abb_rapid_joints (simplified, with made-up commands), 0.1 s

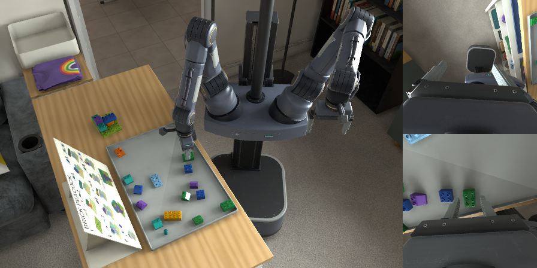R joints -35 24 -59 131 4 29 48, 310 -294 52, 0 0 -100, -95 -31 0, 48. L joints -13 5 1 94 -19 87 17, 387 219 310, 0 0 -100, 0 -100 0, 110. Torso joints 542. Base. Camera 1352 -136 1348, -66 -6 -75, -7 100 -1
T_ROB_R: MoveAbsJ [-34.7,24.0,-59.2,131.2,3.8,28.6,47.7], v10, fine, tool0;
T_ROB_R: g_MoveTo 48.4;
T_ROB_L: MoveAbsJ [-13.4,4.9,1.5,94.1,-19.5,86.6,17.0], v10, fine, tool0;
T_ROB_L: g_MoveTo 110.0;
Set_torso [542.0];
Set_base [0.0,0.0,0.0];

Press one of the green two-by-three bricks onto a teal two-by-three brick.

T_ROB_R: MoveAbsJ [-28.9,26.8,-54.2,131.4,6.5,25.0,44.8], v300, fine, tool0;
Set_base [0.1,0.0,0.0];
